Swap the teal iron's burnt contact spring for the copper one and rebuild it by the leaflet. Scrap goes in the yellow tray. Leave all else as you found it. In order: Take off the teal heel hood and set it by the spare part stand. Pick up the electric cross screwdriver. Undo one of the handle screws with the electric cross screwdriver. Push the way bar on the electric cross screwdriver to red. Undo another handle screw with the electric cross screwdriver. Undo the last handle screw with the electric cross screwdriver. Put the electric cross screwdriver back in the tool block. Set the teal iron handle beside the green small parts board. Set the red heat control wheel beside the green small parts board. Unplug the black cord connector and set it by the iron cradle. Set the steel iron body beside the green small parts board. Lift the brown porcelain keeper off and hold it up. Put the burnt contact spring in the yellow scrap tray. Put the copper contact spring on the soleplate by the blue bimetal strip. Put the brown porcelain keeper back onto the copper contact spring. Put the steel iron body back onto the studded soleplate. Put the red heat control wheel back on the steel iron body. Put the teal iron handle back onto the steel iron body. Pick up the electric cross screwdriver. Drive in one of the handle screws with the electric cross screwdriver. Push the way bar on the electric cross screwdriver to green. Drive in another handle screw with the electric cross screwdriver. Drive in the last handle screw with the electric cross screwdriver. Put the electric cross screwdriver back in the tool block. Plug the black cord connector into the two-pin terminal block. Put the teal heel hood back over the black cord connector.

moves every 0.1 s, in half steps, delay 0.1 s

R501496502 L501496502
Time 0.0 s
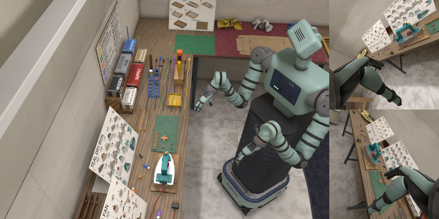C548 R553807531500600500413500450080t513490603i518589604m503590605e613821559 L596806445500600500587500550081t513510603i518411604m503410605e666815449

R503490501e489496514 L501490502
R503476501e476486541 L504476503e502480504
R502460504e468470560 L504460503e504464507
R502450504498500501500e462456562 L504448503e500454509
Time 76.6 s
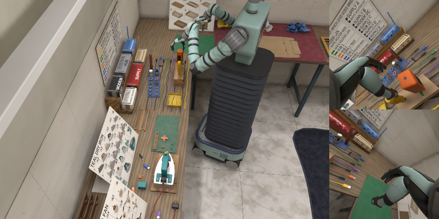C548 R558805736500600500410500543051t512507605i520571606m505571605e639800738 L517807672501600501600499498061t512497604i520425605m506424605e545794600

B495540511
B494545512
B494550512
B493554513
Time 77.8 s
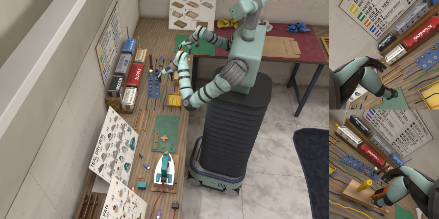C548 R528805657500600500405500531051t512507605i520571606m505571605e610800672 L496807588501600501599499510061t512497604i520425605m506424605e533794523

B491571518
B491570518
B490570518
B490569517
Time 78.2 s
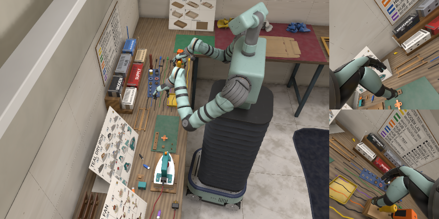C548 R518804621500600500403500526051t512507605i520571606m505571605e599800640 L490807550501600501599499516061t512497604i520425605m506424605e530794488

B491567517
B492564517
B492562516
B492559515
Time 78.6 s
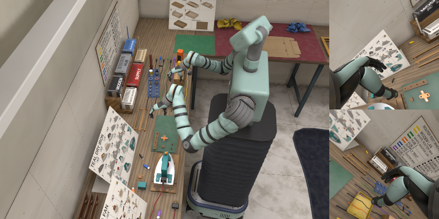C548 R510804582500600500402500520051t512507605i520571606m505571605e588800603 L486807510500600501598499522061t512497604i520425605m506424605e530794446

B493555514
B493551513
B493547512
B494543510
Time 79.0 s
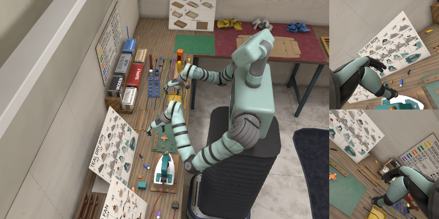C548 R506804554500600500401500515051t512507605i520571606m505571605e583800579 L484807480501600501597499526061t512497604i520425605m506424605e531794420

B496538509
B496533508
B496527507
B497522506
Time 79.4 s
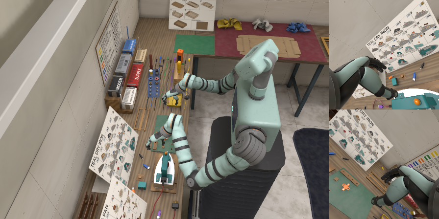C548 R504804537500600500401500513051t512507605i520571606m505571605e581800566 L484807463500600501596499528061t512497604i520425605m506424605e532794407

B498516504
B499510503
hold
hold
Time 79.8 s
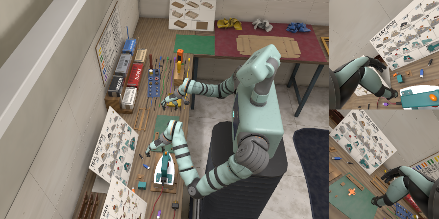C548 R503804527500600500401500512051t512507605i520571606m505571605e579800558 L484807453500600501595499530061t512497604i520425605m506424605e533794398

hold
hold
hold
hold
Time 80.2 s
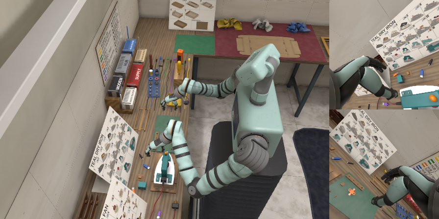C548 R503805529500600500401500512051t512507605i520571606m505571605e580800558 L484807455500600501595499530061t512497604i520425605m506424605e533794398

hold
hold
hold
R500502473 L504500482500510500500
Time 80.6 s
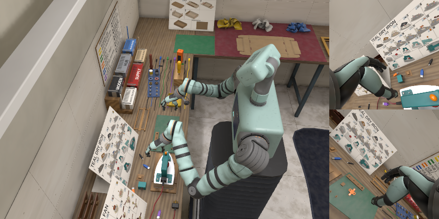C548 R503804528500600500401500512051t512507605i520571606m505571605e580800558 L484807454500600501595499530061t512497604i520425605m506424605e533794398

R496504441 L507502465500520500500
R493506418 L507502449500526500500
R493508404 L508504437500532500500
R493510400 L510504436500534500500
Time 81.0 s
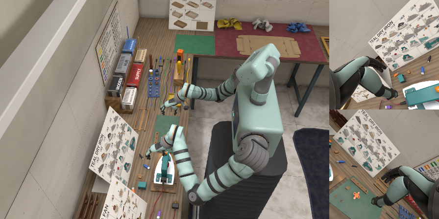C548 R501806515500600500401500512051t512507605i520571606m505571605e573803548 L485808446500600500599500514061t512497604i520424605m506424605e533790380

R493510400 L510504441500534500500
R493510404 L509504444500532500500
R492510407e461494455 L509504444500532500500
R493510404498498501500e445480477 L509504444500534500500
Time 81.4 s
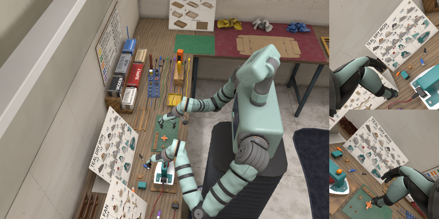C548 R499809495500600501401500512051t512507605i520571606m505571605e568805536 L487809434500600500600500491061t512497604i520424605m506424605e537785365

R493510404e434470482 L509506444502534499500
R491510405e441472470 L508510442502534499500
R492514407e456480451 L505518441500532500500
R495528417e472486454 L504534442500532500500
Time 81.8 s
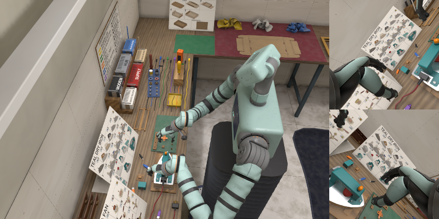C548 R497812471500600501401500511051t512507605i520571606m505571605e554799525 L488812420500600500593500462061t512497604i520424605m506424605e548774345

R496544437 L501544445500532500500
R499552467 L499544455500526500500
R501550493 L499538467500520500500
R501530506 L501522484
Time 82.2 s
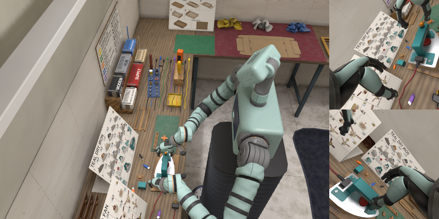C548 R496823459500600501401500511051t512507605i520571606m505571605e552798522 L488822408500600500582500443061t512497604i520424605m506424605e555769339

R501508506
hold
hold
L503496501500502500500
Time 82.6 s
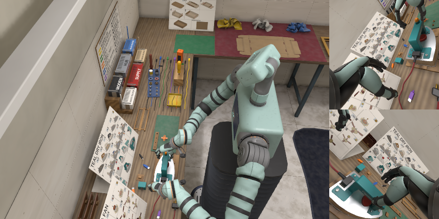C548 R496826459500600500401500511051t512507605i520571606m505571605e552798523 L488824407500600500581500441061t512497604i520424605m506424605e555769339

hold
hold
hold
hold
L502498504
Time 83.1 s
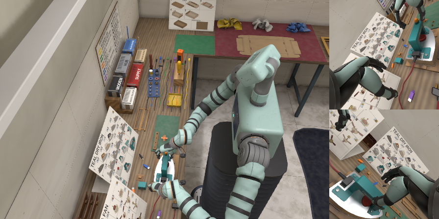C548 R496825459500600500401500511051t512507605i520571606m505571605e552798523 L488824407500600500580500441061t512497604i520424605m506424605e555769339

R504498503 L503498505
L502496504
hold
hold
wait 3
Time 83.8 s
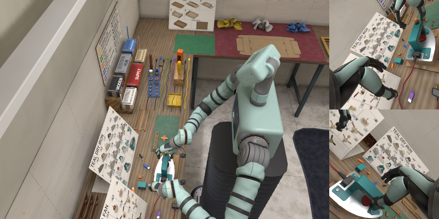C548 R496826459500600500401500511051t512507605i520571606m505571605e552798523 L488824407500600500580500441061t512497604i520424605m506424605e555769339

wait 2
R500520504500498500500
R498542505
R497540504500498500500e495494512
R499532503e493494508
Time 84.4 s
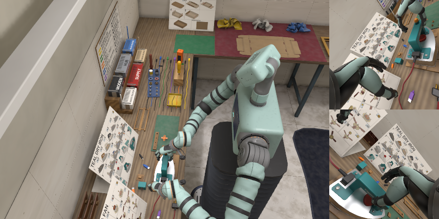C548 R496832460500600500400500510051t512507605i520571606m505571605e552798524 L488824407500600500580500441061t512497604i520424605m506424605e555769339

R502524504
R504516503
R503506501
hold
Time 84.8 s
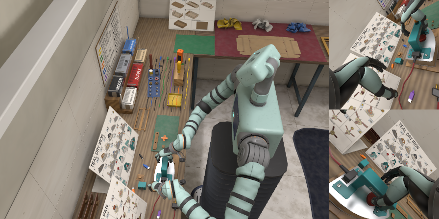C548 R495837460500600500400500509051t512507605i520571606m505571605e552798526 L488824407500600500580500441061t512497604i520424605m506424605e555769339

hold
Rt500503500i500498500m500497500
Rt500505500i500496500m500495500
Rt500505500m500495500
Rt500505500i500496500m500495500
Rt500504500i500495500m500495500
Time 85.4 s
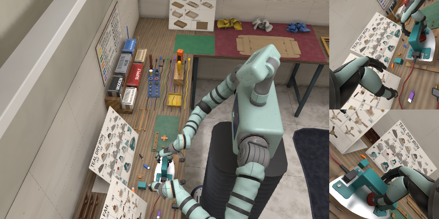C548 R495837460500600500400500509043t513512605i520568606m505567606e552798526 L488824407500600500580500441061t512497604i520424605m506424605e555769339

Rt500504500i500494500m500495500
Rt500504500i500494500m500495500
Rt500504500i500494500m500495500
Rt500504500i500494500m500494500
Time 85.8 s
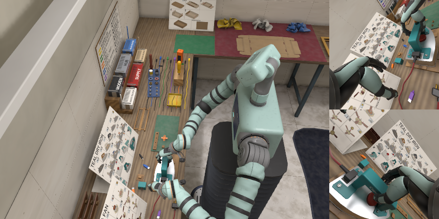C548 R495837460500600500400500509033t513516605i520562606m505561606e552798526 L488824407500600500580500441061t512497604i520424605m506424605e555769339

Rt500499500i500493500m500494500
Rt500501500i499498500m500499500
Rt501510498i499496498m500497498
Rt501519496i499493498m500494497
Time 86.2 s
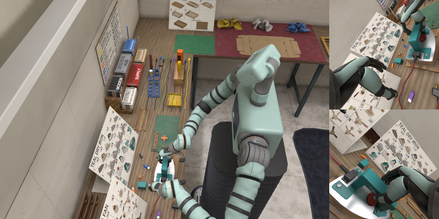C548 R495837460500600500400500509027t513517605i520557605m505557605e552798526 L488824407500600500580500441061t512497604i520424605m506424605e555769339

Rt502523494i499491497m500491496
Rt502521494i499490497
R503492501t502521494i498489497m500490496
R503488501
R501488502
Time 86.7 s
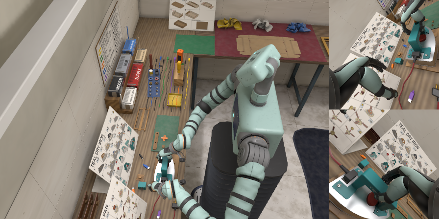C548 R495837460500600500400500510025t513518604i520557605m506557605e552798525 L488824407500600500580500441061t512497604i520424605m506424605e555769339

R501488502
R504482503
R504478503
R503474501
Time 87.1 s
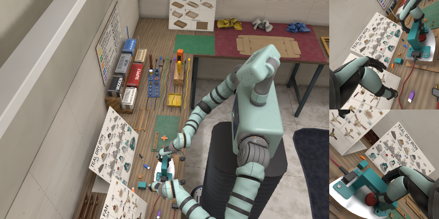C548 R495833460500600500400500509025t513518604i520557605m506557605e552798525 L488824407500600500580500441061t512497604i520424605m506424605e555769339

R503468501
R501468502
R501470502e494496497
R503480501e493496499
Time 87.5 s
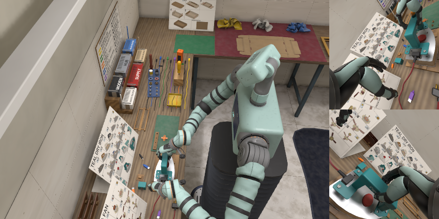C548 R495827460500600500400500509025t513518604i520557605m506557605e551797524 L488824407500600500580500441061t512497604i520424605m506424605e555769339

hold
hold
hold
hold
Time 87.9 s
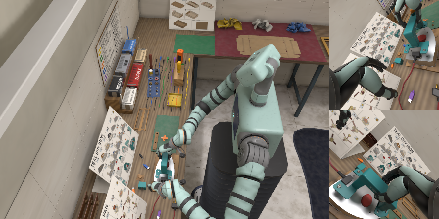C548 R495827460500600500400500509025t513518604i520557605m506557605e551797524 L488824407500600500580500441061t512497604i520424605m506424605e555769339

hold
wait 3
R503494532
R504494563
R505498588e518498574
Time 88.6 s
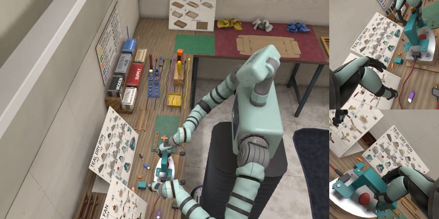C548 R495826467500600500400500509025t513519604i520557605m506557605e553798530 L488824407500600500580500441061t512497604i520424605m506424605e555769339

R505498601e522492586
R504496604e525488588
R506496603e529482586
R506496603500502500500e533476586
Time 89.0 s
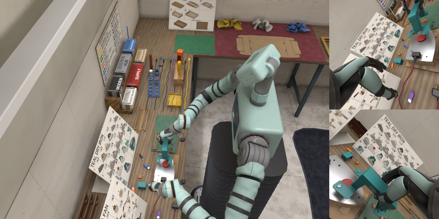C548 R496826489500600500400500509025t513519604i520557605m506557605e559795550 L488824407500600500580500441061t512497604i520424605m506424605e555769339

R504496604e535468585
R504498604e538464582
R504498604e540460576
R504496604e542454573
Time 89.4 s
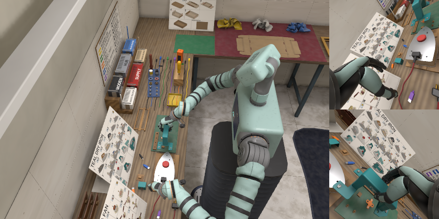C548 R497826509500600500400500510025t513519604i520557605m506557605e565790564 L488824407500600500580500441061t512497604i520424605m506424605e555769339

R506496603e544450567
R504496604
R504496604
R505496601
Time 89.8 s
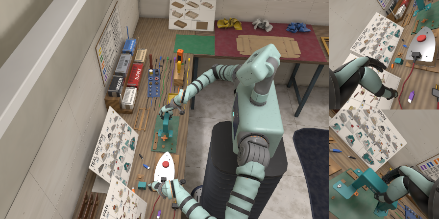C548 R497826532500600499401500510025t513519604i520557605m506557605e575779579 L488824407500600500580500441061t512497604i520424605m506424605e555769339

R505498601
R506516594498502501500
R505536579
R502564546
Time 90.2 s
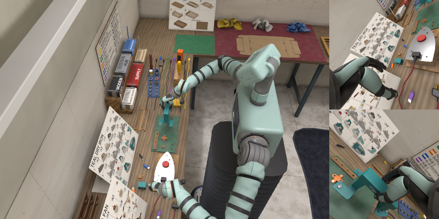C548 R498831555500600498401500511025t513519604i520557605m506557605e585768588 L488824407500600500580500441061t512497604i520424605m506424605e555769339

R502584517
R503576501
R504556495
R502532495
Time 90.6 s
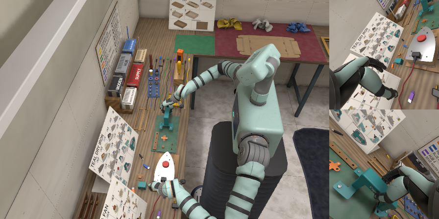C548 R498847558500600499401500511025t513519604i520557605m506557605e585777583 L488824407500600500580500441061t512497604i520424605m506424605e555769339

R503514496
R502508499
R502508499
R502506499
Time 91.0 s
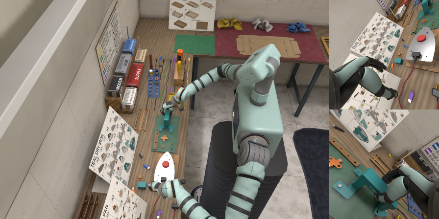C548 R498851558499600499401500511025t513519604i520557605m506557605e585779582 L488824407500600500580500441061t512497604i520424605m506424605e555769339

R501506497
hold
hold
hold
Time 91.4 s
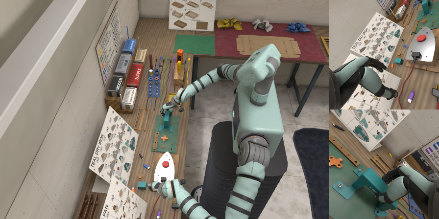C548 R498852558499600499401499511025t513518604i520557605m506557605e585779581 L488824407500600500580500441061t512497604i520424605m506424605e555769339

R503500501t500511498i500495499m499495499
Rt501500500i500500501m500499500
Rt500499500i500501500m500501500
Rt500499500i500501500m500502500
Rt500499500i500502500m500502500
Rt500498500i500503500m500503500
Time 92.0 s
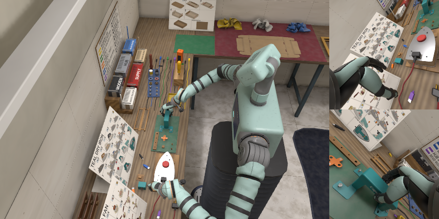C548 R498852558499600499401500511030t513516605i520559606m506559605e585780581 L488824407500600500580500441061t512497604i520424605m506424605e555769339

Rt500492500i500510500m500508500
Rt500488500i500514499m500513500
R502496499i500512499m500513500
Rm500508500
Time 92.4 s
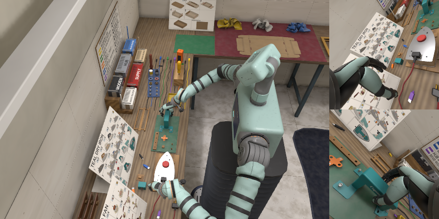C548 R498852558499600499401500511053t513506605i520572605m506571605e585779581 L488824407500600500580500441061t512497604i520424605m506424605e555769339

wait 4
R502496499
hold
R502490499
R502480499
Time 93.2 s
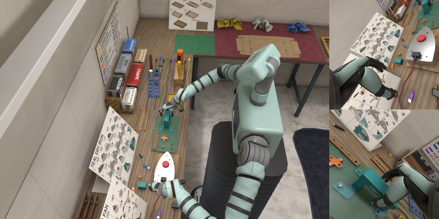C548 R498852558499600499401500511058t513504605i520574605m506574605e585779581 L488824407500600500580500441061t512497604i520424605m506424605e555769339

R503464501e499476516
R503442501
R502438481
R499452451
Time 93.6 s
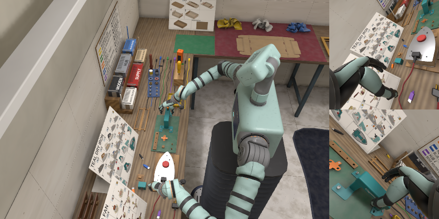C548 R498842557499600499401499511058t513504605i520574605m506574605e585774585 L488824407500600500580500441061t512497604i520424605m506424605e555769339

R499470424
R499488406
R499496399
R499496399
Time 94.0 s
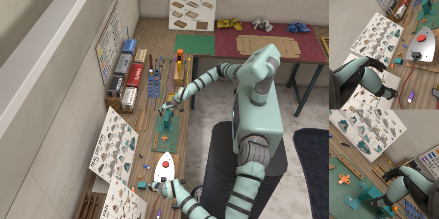C548 R498838540499600499401500511058t513504605i520574605m506574605e580782579 L488824407500600500580500441061t512497604i520424605m506424605e555769339

R501496398
R501496398500498500500e463544442
R499498399e462540439
R499498399e464542431
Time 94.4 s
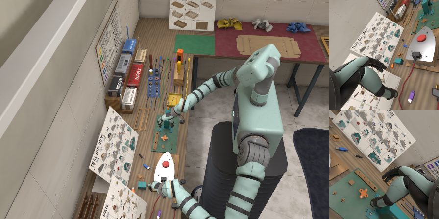C548 R497838517500600499401500510058t513504605i520574605m506574605e573792566 L488824407500600500580500441061t512497604i520424605m506424605e555769339

R499496399e468538424
R501498398e468532422
R499498399e469526419
R500498401502500499500e472524415
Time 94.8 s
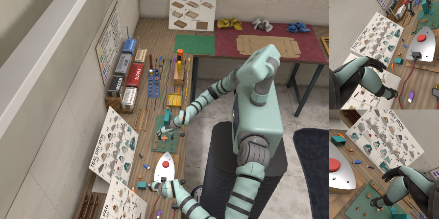C548 R497838497500600499401500510058t513504605i520574605m506574605e568798553 L488824407500600500580500441061t512497604i520424605m506424605e555769339

R500496401e472518415
R500496401e475510416
R501504416
R502520447
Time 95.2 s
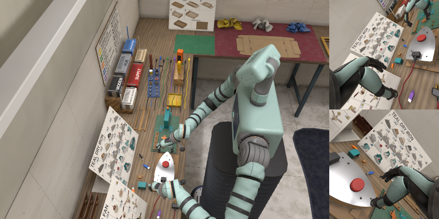C548 R496838472500600500401500510058t513504605i520574605m506574605e561803530 L488824407500600500580500441061t512497604i520424605m506424605e555769339

R503524476
R502510495
hold
hold
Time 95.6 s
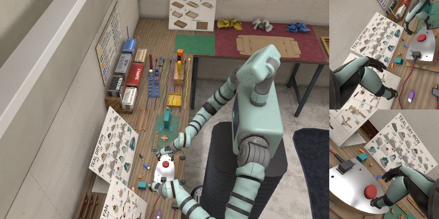C548 R496842466500600500401500510058t513504605i520574605m506574605e560803527 L488824407500600500580500441061t512497604i520424605m506424605e555769339

hold
R503498501
hold
hold
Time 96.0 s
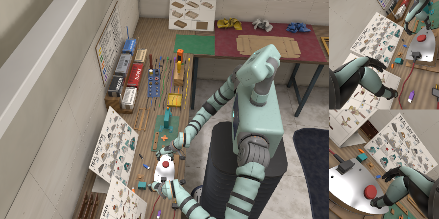C548 R496842466500600500401500510058t513504605i520574605m506574605e560803527 L488824407500600500580500441061t512497604i520424605m506424605e555769339

hold
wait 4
R501522502
R501544502500498500500
R503540501
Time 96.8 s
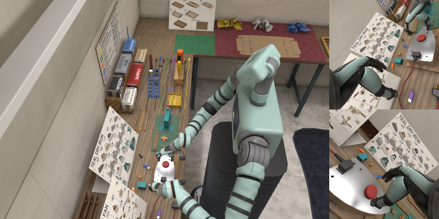C548 R496844466500600500401500510058t513504605i520574605m506574605e560803527 L488824407500600500580500441061t512497604i520424605m506424605e555769339

R503530501
R501522502498500501500e495496503
R501514502e493496504
hold
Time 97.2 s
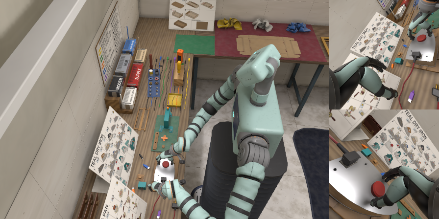C548 R496852466500600500400500509058t513504605i520574605m506574605e560802528 L488824407500600500580500441061t512497604i520424605m506424605e555769339

hold
R504498503
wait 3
Rt500505500i500494500m500495500
hold
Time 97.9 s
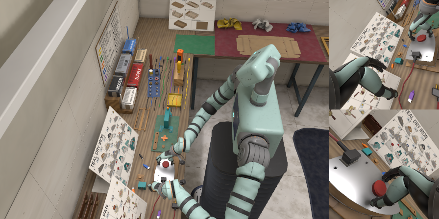C548 R496853466500600500400500509058t513504605i520574605m506575605e560802528 L488824407500600500580500441061t512497604i520424605m506424605e555769339

Rt500505500i500494500m500495500
Rt500504500i500495500m500495500
Rt500504500i500495500m500495500
Rt500504500i500495500m500495500
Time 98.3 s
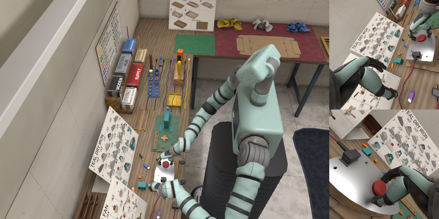C548 R496853466500600500400500509047t513509605i520567605m506569605e560802528 L488824407500600500580500441061t512497604i520424605m506424605e555769339

Rt500504500i500495500m500495500
Rt500504500i500495500m500495500
Rt500504500i500496500m500495500
Rt500499500i500501500m500495500
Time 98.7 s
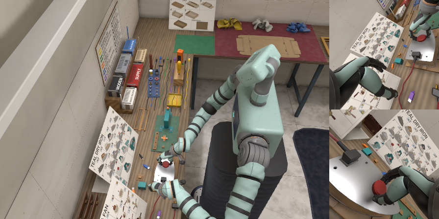C548 R496853466500600500400500509036t513513605i520561605m506563605e560802528 L488824407500600500580500441061t512497604i520424605m506424605e555769339

Rm500495500
Rm500495500
Rt500506499i500497500m500498499
R503498501t501514498i499493499m499495498
